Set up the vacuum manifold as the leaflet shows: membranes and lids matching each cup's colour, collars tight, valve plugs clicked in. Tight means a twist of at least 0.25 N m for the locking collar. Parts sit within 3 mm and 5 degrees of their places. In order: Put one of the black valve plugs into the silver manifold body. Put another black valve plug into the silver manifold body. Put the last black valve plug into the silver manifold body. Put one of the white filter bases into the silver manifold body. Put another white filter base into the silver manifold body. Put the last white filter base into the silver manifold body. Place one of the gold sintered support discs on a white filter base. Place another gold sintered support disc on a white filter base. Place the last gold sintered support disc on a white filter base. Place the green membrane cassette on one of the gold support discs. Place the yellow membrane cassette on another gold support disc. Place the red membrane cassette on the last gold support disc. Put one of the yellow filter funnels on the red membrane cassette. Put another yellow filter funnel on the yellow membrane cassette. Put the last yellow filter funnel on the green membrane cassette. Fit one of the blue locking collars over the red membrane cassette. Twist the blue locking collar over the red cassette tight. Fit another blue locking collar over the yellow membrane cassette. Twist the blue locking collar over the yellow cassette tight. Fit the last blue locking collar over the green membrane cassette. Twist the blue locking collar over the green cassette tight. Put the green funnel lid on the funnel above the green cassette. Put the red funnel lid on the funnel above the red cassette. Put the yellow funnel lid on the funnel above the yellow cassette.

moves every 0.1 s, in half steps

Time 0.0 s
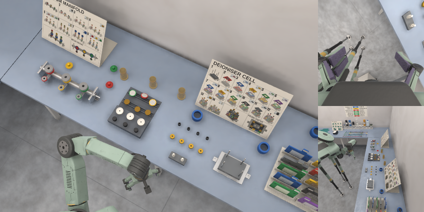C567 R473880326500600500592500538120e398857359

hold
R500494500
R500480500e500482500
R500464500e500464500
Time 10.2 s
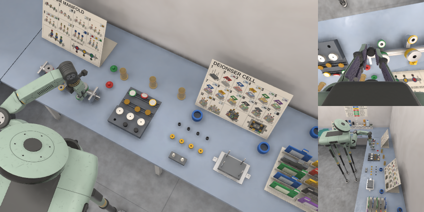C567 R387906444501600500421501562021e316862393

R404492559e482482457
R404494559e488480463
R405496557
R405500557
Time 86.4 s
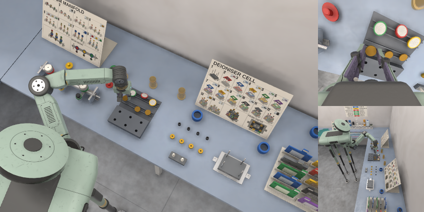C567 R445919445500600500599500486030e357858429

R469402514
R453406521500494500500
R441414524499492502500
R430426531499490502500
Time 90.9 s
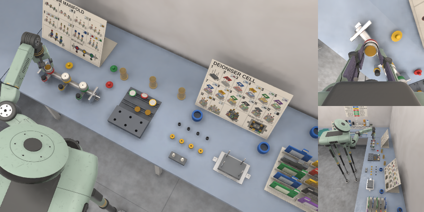C567 R339912489500600500593500536042e320867402

hold
hold
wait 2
R503488499
R508476497
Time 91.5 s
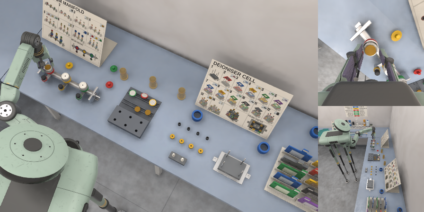C567 R340911489500600500593500536045e320867402

R531466486500506500500
R558466473500512500500
R579472462500518500500
R589480457498520499500
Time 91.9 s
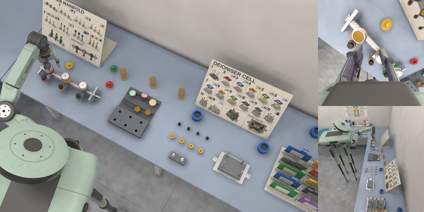C567 R353904483500600501596500527045e320863401

R596486456498520499500
R599492455498520499500
R599496455500520500500
R598498457500520500500
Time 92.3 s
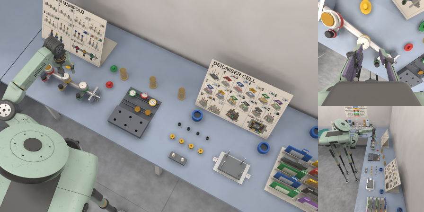C567 R374902473499600501599500513045e321861401

R599500455498520499500e519486518
R599504455498522499500
R597506454499522497500
R600506453499520497500
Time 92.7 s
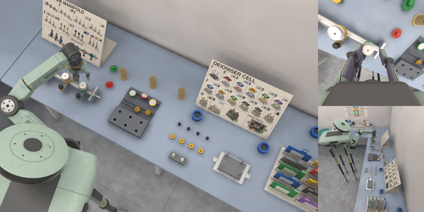C567 R395903463500600500600500497044e325859406

R600508453498520499500
R599510455498520499500
R596512456499520497500
R596514456501520498500
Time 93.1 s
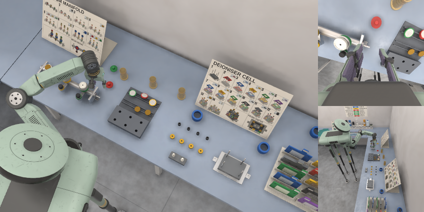C567 R416905454500600500598500482044e334858414

R596516456500520500500
R597520454500522500500
R596522456498520499500
R594526457499520497500e568498539
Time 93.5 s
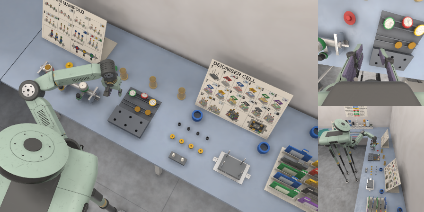C567 R436910444499600500595501468045e347858424

R595532455501520498500
R589536457501518498500
R581542463498516499500
R572548468498516499500
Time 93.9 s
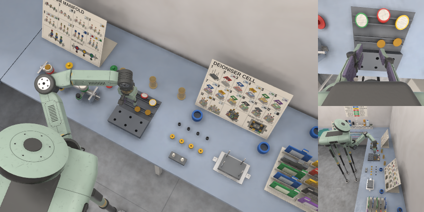C567 R455918436499600500590501455045e363859432

R554550476501512498500
R532546484501508498500
R516536491
R506522496
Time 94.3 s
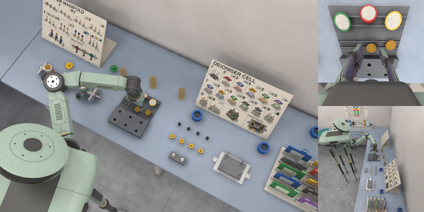C567 R461927433499600500587500451045e371863436

R501510498
hold
hold
hold
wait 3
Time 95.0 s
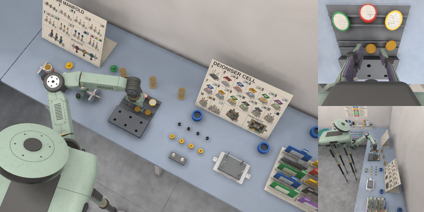C567 R461928433500600500587500451045e371864436

R500504500
R499510502
R499518502
R500520500
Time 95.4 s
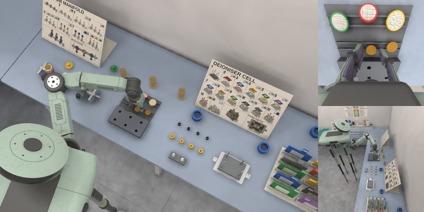C567 R461930433500600500587500451044e371865436

R501516498
R500510500
hold
hold
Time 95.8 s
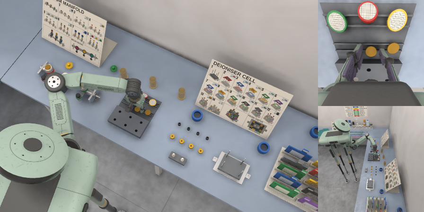C567 R461932433500600500587500451045e371866437

R500500500500500500483
hold
hold
hold
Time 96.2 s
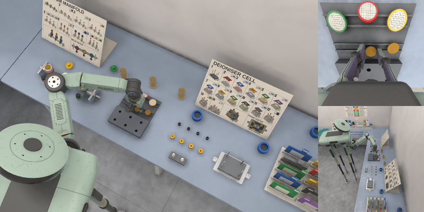C567 R461932433500600500587500451031e371866437

hold
hold
R500500500500500500496
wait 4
R500488500
R500470500
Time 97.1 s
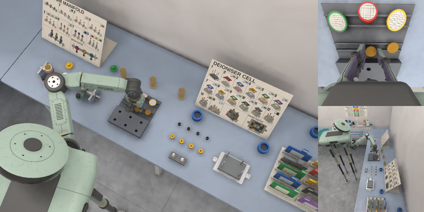C567 R461931433500600500587500451030e371865437

R495442502
R490420505500498500500
R482404508500496500500
R472402513500496500500
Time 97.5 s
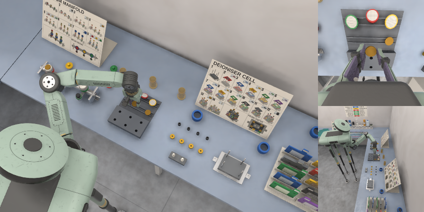C567 R458913434500600500588500453030e369858434

R456404519500494500500
R443412525499492502500
R428424532499488502500
R419440537499486502500
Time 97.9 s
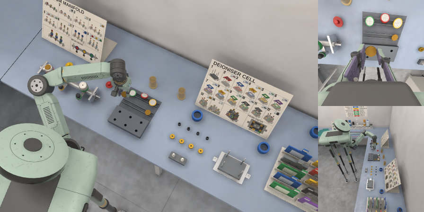C567 R445895440500600500591500459030e359852428

R409454540499486502500e433486461
R406466543499486502500
R402478543500486500500
R399488544500484500500
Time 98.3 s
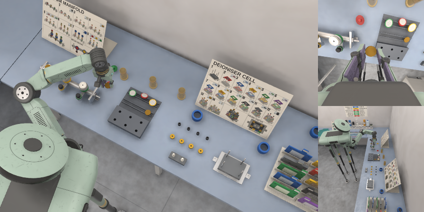C567 R425888449501600500595499469030e344851420

R399498544499484502500
R401506545499484502500
R402512543501484503500
R402516543502484501500e452516462
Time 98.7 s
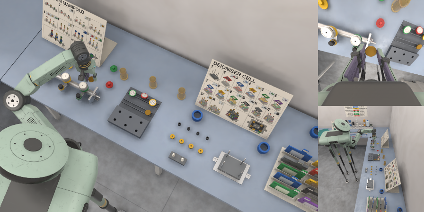C567 R403890458500600500598500481030e332856412

R402524543502486501500e457500455
R404528544501486503500e464490454
R402534543499484502500e468502462
R406538543500484500500
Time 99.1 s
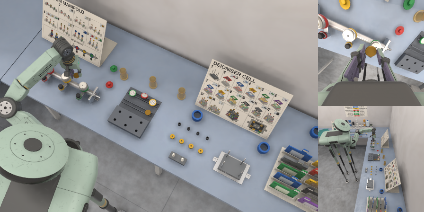C567 R382896467500600499600500492030e324856403

R414542540502486501500
R422544534502488501500
R439544526502490501500
R454540519
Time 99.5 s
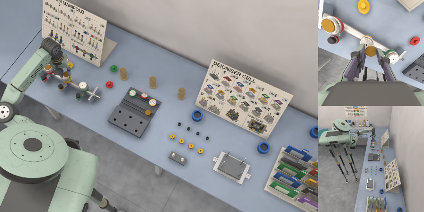C567 R367906474500600500600500500030e319862400

R474532511501496503500
R489522506
hold
R500502500
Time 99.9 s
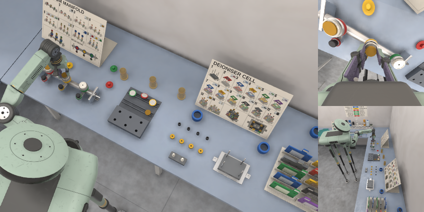C567 R364909475499600500600501501030e318865399

hold
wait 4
R500502500
R502506501
R502510501
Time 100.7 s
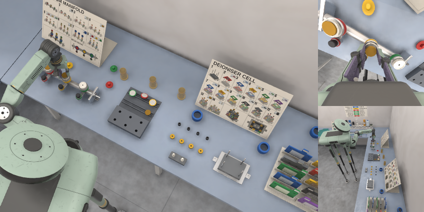C567 R364910475499600500600501501030e318865399

R502510501
R500512500
R498510499
hold
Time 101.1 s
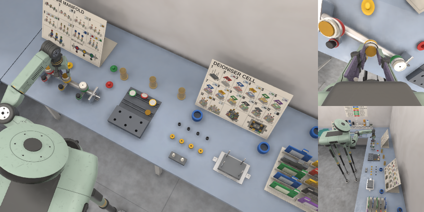C567 R364912475500600500600500501030e318866399

hold
hold
R500504500500500500514
hold
hold
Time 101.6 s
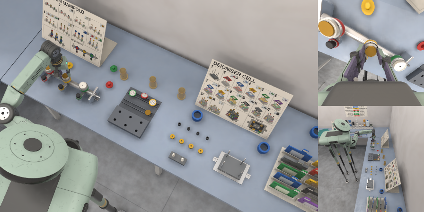C567 R364912475500600501600500501037e318866399

hold
hold
hold
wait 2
R500488500
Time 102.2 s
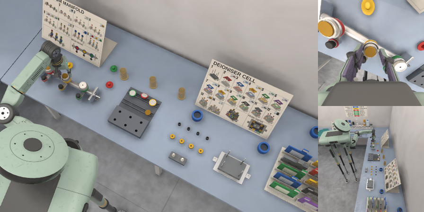C567 R364913475500600500600500501045e318866399

R505474498
R526462489500502500500
R552458477
R575466467500504500500
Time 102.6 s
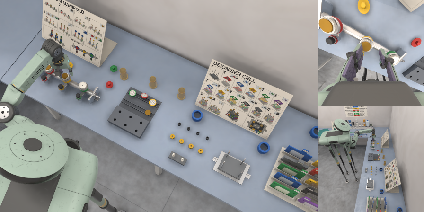C567 R370905473500600501600500500045e319863400

R590478462498506499500
R598488459498506499500
R598494459498504499500
R600498457500504500500e531482529
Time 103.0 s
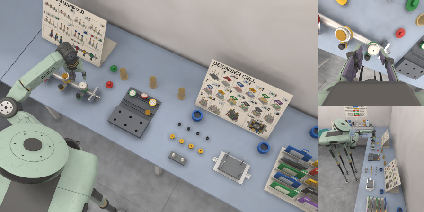C567 R390902464499600500600501497045e324859405

R598504457500506500500e535482531
R598506459499506497500e538486534
R600508457499506497500
R598510459
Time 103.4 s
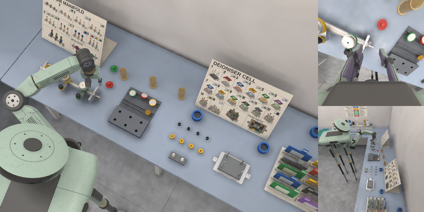C567 R411903455500600500600501493045e333855412

R598514457498504499500
R598516459498506499500
R596516458501506498500
R596518458501504498500
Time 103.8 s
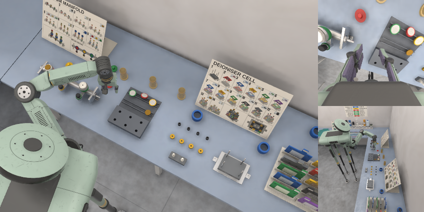C567 R432906447499600500599501489045e346853421

R598522459501504498500e574510546
R595526460500506500500e577528549
R593528459498506499500
R592530461499504497500
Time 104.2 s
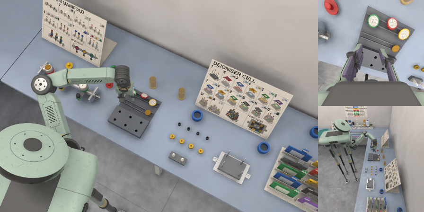C567 R452912438499600500599501485045e363856431

R591534460501504498500
R581542463501504498500
R574546469501504498500
R554544478
